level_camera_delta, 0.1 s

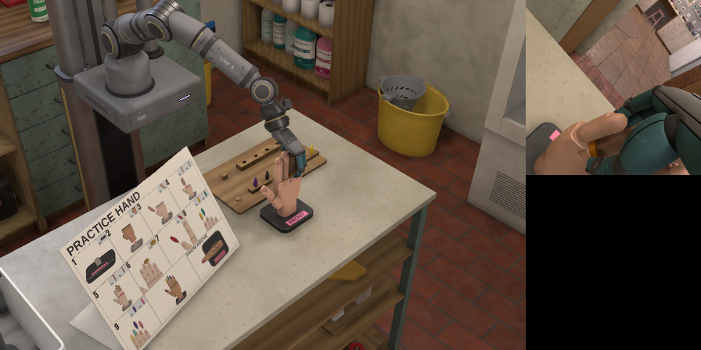R 73 1095 1361, -5 100 -3, 67 1 -75, 32, tips 13 17 105, 18 61 105, 3 62 105. Base. Camera 1251, 0 63 77, 100 0 0

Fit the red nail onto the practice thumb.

R500471500500500500503t500498500i500502500m500502500
